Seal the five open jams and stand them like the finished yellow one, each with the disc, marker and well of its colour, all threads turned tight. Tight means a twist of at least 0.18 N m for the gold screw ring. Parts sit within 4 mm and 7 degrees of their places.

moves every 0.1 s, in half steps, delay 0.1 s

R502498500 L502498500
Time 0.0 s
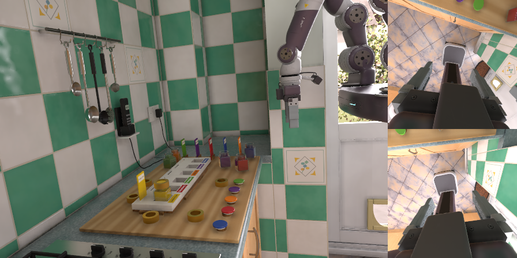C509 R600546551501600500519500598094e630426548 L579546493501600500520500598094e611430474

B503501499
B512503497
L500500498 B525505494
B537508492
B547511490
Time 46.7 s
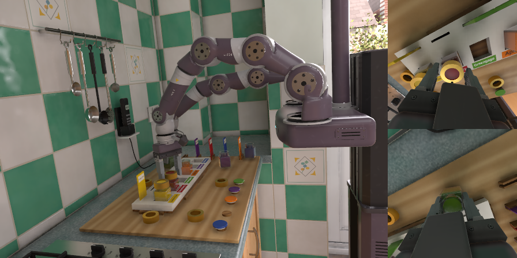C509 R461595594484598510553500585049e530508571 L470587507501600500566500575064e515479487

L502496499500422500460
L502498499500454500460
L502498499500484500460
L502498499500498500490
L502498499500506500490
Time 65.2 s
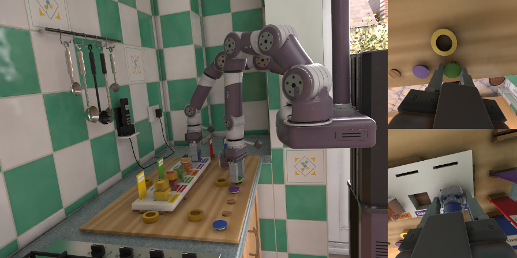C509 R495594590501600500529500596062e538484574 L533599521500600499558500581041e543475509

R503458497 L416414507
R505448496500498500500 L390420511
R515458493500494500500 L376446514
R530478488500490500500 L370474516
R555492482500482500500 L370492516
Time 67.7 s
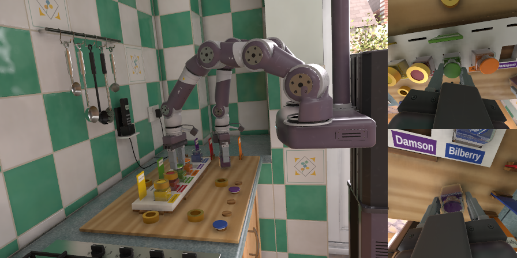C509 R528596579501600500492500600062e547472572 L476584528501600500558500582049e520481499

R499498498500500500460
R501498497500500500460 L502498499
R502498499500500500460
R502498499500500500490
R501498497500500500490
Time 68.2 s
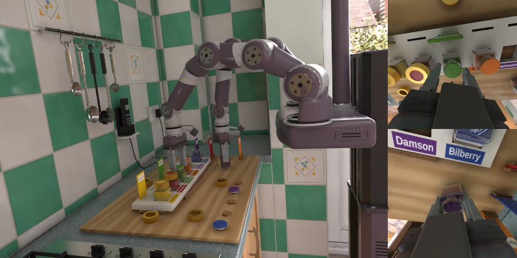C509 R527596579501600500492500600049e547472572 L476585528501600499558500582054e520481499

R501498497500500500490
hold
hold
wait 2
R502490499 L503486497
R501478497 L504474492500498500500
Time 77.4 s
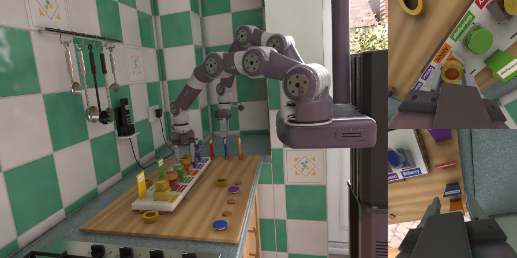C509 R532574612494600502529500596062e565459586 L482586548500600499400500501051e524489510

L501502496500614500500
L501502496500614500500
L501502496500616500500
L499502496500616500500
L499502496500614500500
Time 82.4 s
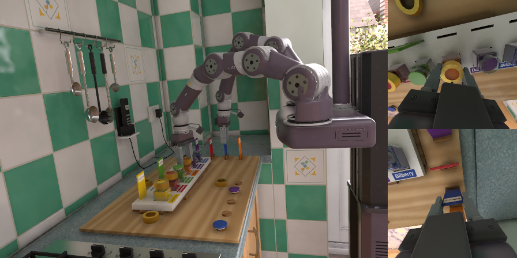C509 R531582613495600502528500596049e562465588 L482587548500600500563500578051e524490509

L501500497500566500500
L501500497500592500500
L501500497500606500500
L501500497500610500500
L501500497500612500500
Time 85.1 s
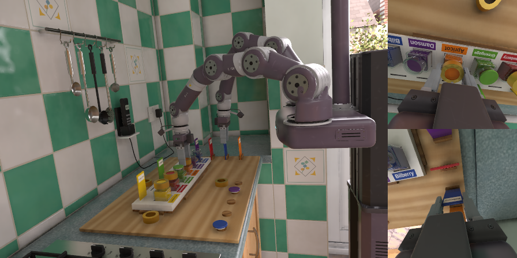C509 R531582613495600502528500596049e562465588 L482588548501600499468500405051e524491509

R501476497 L503496497
R498450494 L503486497
R489424493 L504474494502500499500
R471408489 L512464485502490499500
R454402482499500503500 L521460474504478499500
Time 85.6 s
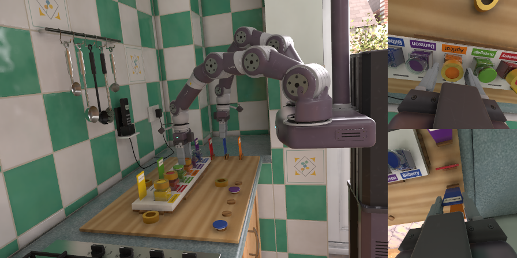C509 R530573613494600502528500596049e565459585 L483585548501600499466500406065e525489509

R433406476e506480479 L541472453507460496500e512428473
R415416471e479480469 L560488434510442492500e505458484
R405444466501500502500 L575498416511426490500
R403476467501500504500 L584500405513416487492
R405512466 L587504401511412484500
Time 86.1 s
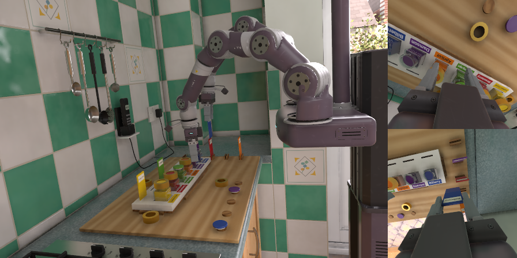C509 R509550605494600502529500596049e559453575 L498580532504599510517509402065e531468496

R405538466501500504500 L590512403512412479500
R407562468500500506500 L588534403509414476500
R410574471 L581554408508418474500e496520451
R426572474 L571562422505432477500
R442562479501500504500 L555560437504448482500
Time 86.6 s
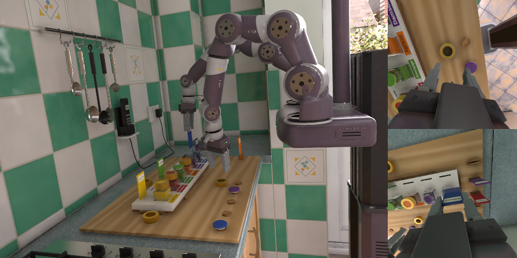C509 R484564597492600502529500596049e542472574 L520588508510596525583506445057e534468482

R466540488e482534497 L535540461503468489500e520544464
R487520494e489516499 L521522480500484494500e518528479
R497506499e494510500 L510506492499494498500
hold
hold
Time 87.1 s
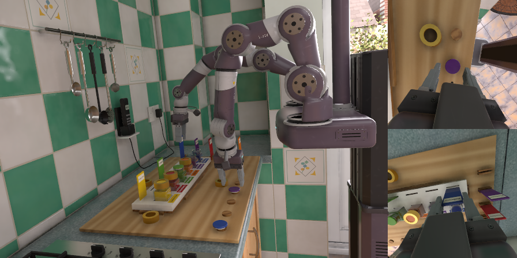C509 R478571595490599503529500596049e539478573 L527596501511595529593500464057e538474476

R502500499
L502500499
hold
hold
R504498501
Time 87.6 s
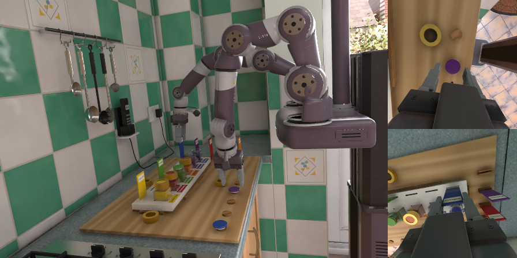C509 R477572595490599503529500596049e539478573 L527596501511595529593500464057e538474476

hold
hold
hold
R501506497 L504508501
R499516498502500499500 L509520503
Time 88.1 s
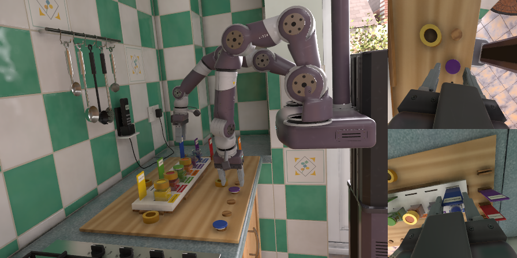C509 R478572595490599503529500596049e539478573 L527596501511595529593500463057e538474476

R499518498e496512499 L508528504e503530501
R499514498e494512502 L503528501e500530500
R503516497e498508501 L502520499e497522499
R503518497e496516501 L503508497500500500460e497512499
R504518499 L501500497500500500460
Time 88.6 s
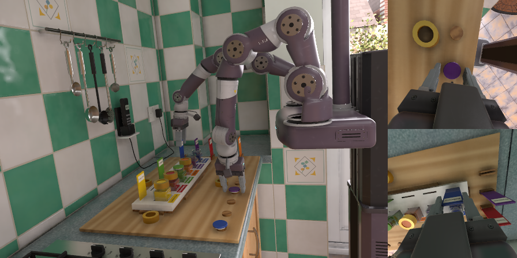C509 R477578595490599504529499596049e537481574 L528603501511595529593500463042e538481477

R504514499 L502498499500500500460
R504506499
hold
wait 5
L503500501
hold
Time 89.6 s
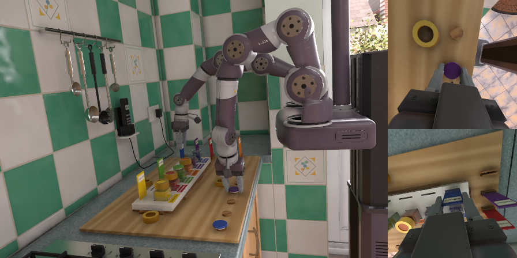C509 R477580595490599504529499596049e537483574 L528603502512595529593500463041e538481477

hold
hold
R504500499500500500513 L503492501500498500500
R504498499 L499480504500496500500
R502486499 L490454520500492500500
R502474499 L481430538497484499500
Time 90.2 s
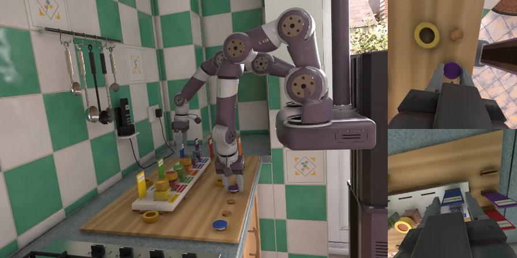C509 R478580595490599503528500596062e537483574 L527601502511595529594500465041e538479477

R507468502 L468416561496472499500
R518468509501500502500 L456414584496462499500
R537478522502500506500 L449432599497458499500
R558490535503500509503 L443458607498454501500
R581496547504500511500 L440478611501452502500
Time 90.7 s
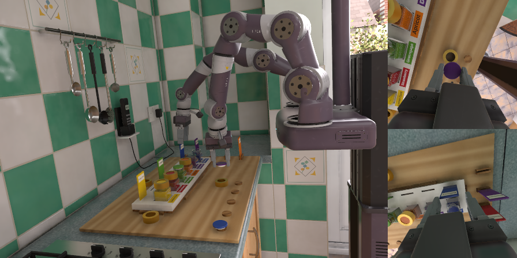C509 R483573598487599504528499596062e543473576 L515581523502596527600499495041e537462492

R597498556504502513500 L440490611501452502500
R602498559505502515500 L442496610503452501500
R599496556504500513500 L441496608503452503500
R585496546504500511500 L440496604505452503500
R564498534503500508500 L444496597506454504500
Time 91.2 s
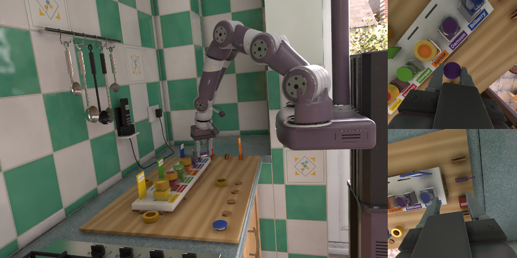C509 R507573614474596508529500596065e559463585 L499579552489596525592500539041e534469508

R540498520503500503500 L453498581506462504500
R520498508503500501500 L465502560505472503500
L480506534505484503500
L490510514503492501500
L497506503503496501500
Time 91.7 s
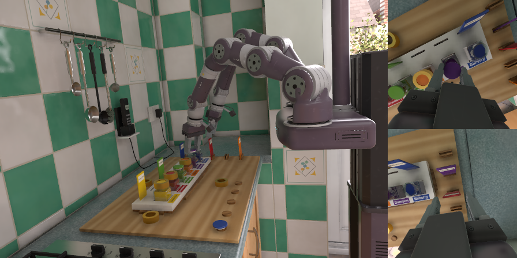C509 R514573618470595509529500596065e563462586 L489580569481595524579500561041e533479515

hold
hold
hold
hold
hold
R499498496
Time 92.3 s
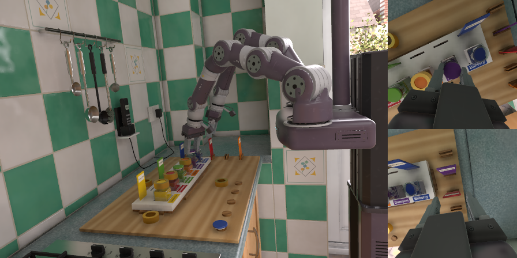C509 R514573618470595509529500596065e563462586 L489581569481595524578500562041e533480515

L501498496
hold
L501498497
hold
R499506498499500498500 L501502497
R494518500498500494500 L499510498497500499500
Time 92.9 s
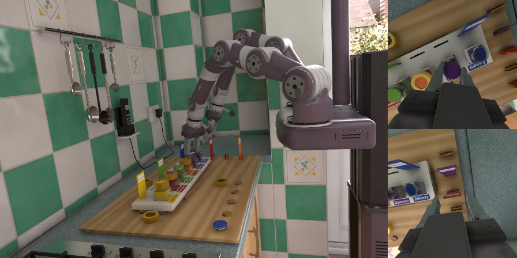C509 R514573618471595509529500596065e562463586 L488581569481595524578500562041e533480515

R493530498497498492500 L497516499
R495540497 L497514499
R499534498 L501508497
R503516497 L503504497
R503504497
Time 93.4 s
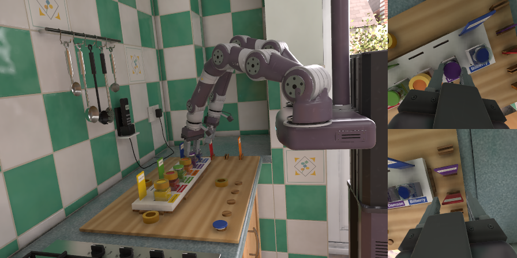C509 R513582618475596507528500596065e558469589 L488584569481595523578501562041e533483516

hold
hold
R499498498500500500460 L501504497499500498513
R499498498500500500460
R501498497500500500460
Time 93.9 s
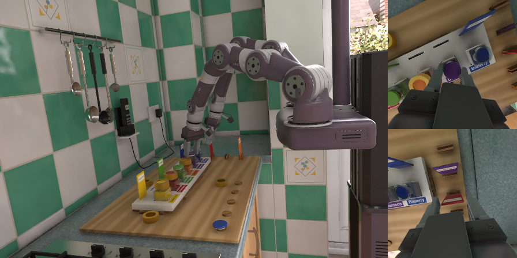C509 R513582618474596507528500596050e558469589 L488585569482596523578500562054e532483516

R501496497500500500490
R503496497501500502490
R503498497501500502490
R501498497
hold
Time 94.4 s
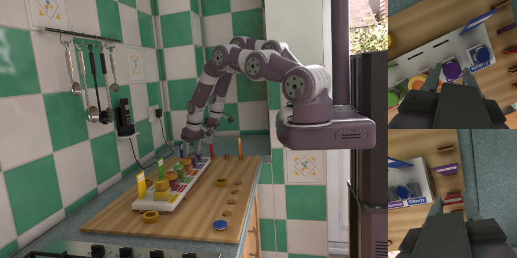C509 R513582618474596507528500596049e558469589 L488585569482596523578500562054e532483516

hold
hold
hold
R501488497 L503486497
R501474497 L503476495
R501448497 L503470484
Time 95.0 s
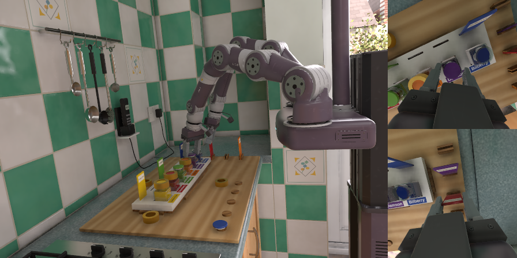C509 R513581618474596507528500596049e559467588 L488583569482596523578500562054e533481515

R501422496 L506472468
R500406494 L508480442501502502500
R498402488 L512492416
R487400473 L515500394500502500500
R474400452 L515500381499502498500
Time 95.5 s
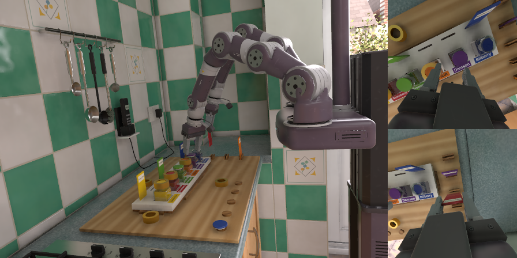C509 R512559617474596508528500596049e566453580 L490579555481595524579501561054e533469507

R460404431 L517500379499502498500
R450410413 L517500380500504500500
R444430403499500503500 L517500380
R441452397 L517500380498502501503
R439474392 L519502378
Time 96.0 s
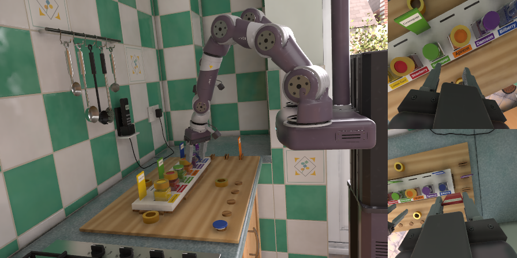C509 R500538596474596508529500596049e567444565 L495578524482595524580500559055e534462488

R436488389 L519502374499504498500
R435496387499500503500e479506475 L519502372e525498418
R434500385e458512455 L519500372498502501500e523496423
R434500385e455518454 L519500374498502501500
R434500385499500503500e455528452 L519502374
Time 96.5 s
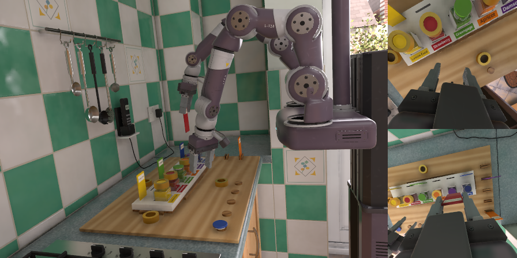C509 R483535567473596509529499596049e558447553 L500578491482595525582500557057e543462465

R434506385e454536450 L519506372498504501500e510502434
R435514387499498504500e449544447 L519514372e493504435
R435534387e444558445 L517532374497502499500e482520434
R435554387e439576442 L517552379497502499500e481542430
R436572390499500503500e439590442 L515562394e482554434
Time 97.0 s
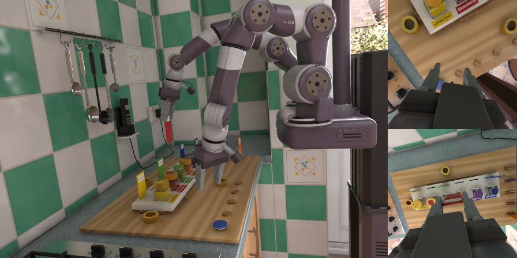C509 R468539540472596509529499596049e547457542 L505582460483595526583500555057e544464450

R440582396e443606441 L514562415498502501500
R452584413499500504500 L511546444
R466586435 L507526470
R481578462 L504510488
R492568484
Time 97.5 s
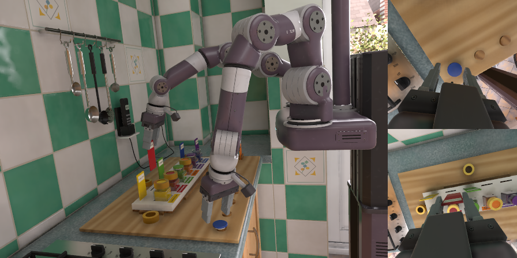C509 R453560515471595510530499595049e533483528 L507595441483595527584500554057e541476438

R500550494
R503528497
R504512499
hold
hold
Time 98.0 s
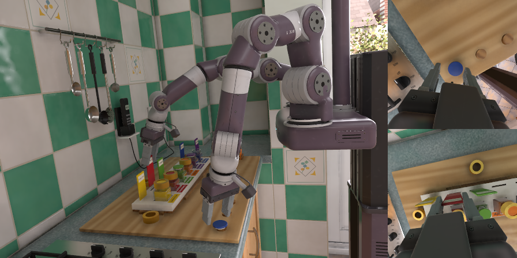C509 R452571513470595509530500596049e531492526 L507596440483595526584500554057e541476437

hold
hold
hold
R503498503 L503498503
R504498505 L504498505
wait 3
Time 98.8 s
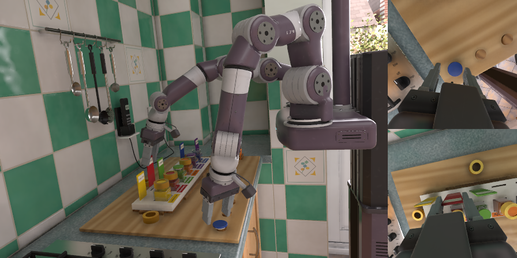C509 R452572513470595509530500596049e531492526 L508596441483595526584500554057e541476438

R507506502
R509516501503498501500
R507516502
R504514501
R503516501
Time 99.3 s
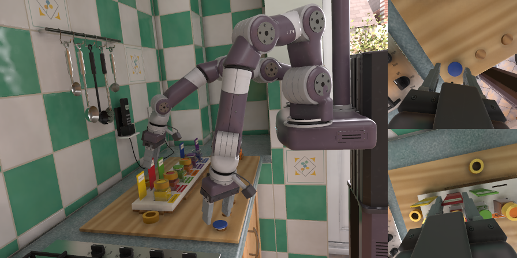C509 R453574513470595510529499596049e531493526 L508596441483595526584500554057e541476438

R504520501
R505520503
R505516503
hold
hold
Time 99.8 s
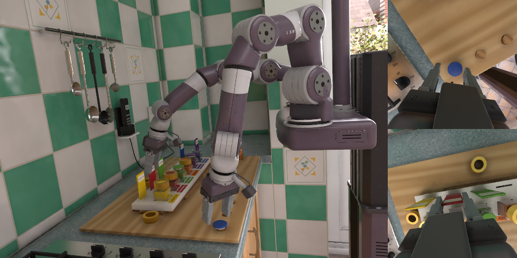C509 R453580513470595510529499596049e530496526 L508596441483595526584500554057e541476438

hold
R504498501500500500513
hold
hold
hold
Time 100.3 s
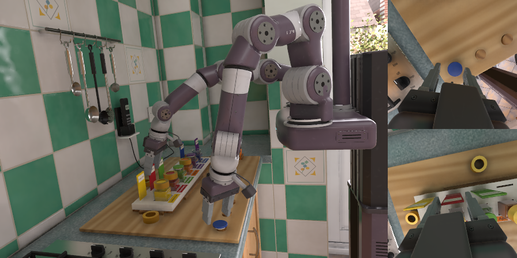C509 R453580513470595510529499596062e531496526 L508596441483595526584500554057e541476438

R503490503
R503478503
R500464506498496501500
R497452516496488501500
R487456538496470506500
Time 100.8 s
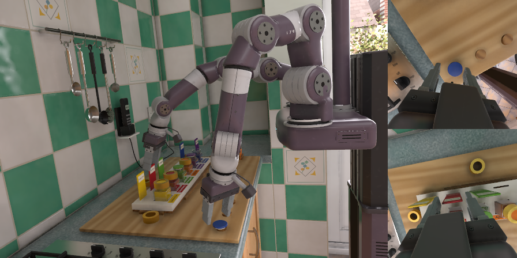C509 R452575514469595508526500596062e531493526 L508596440483595526584500554057e541476438

R477476564494448513500
R470500582492436520504
R466520589493432523500
R466534589496434527500
R471556579499442530500
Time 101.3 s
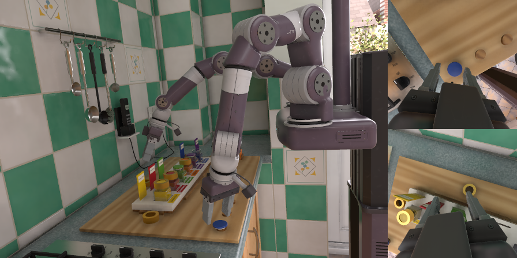C509 R444575534457588480468506595066e529490547 L508596441483595526584500554057e541476438

R477572564499452528500
R488576540500470519500
R496568518499486511500 L503498501
R499546504
R503524501e504536501 Le496500501
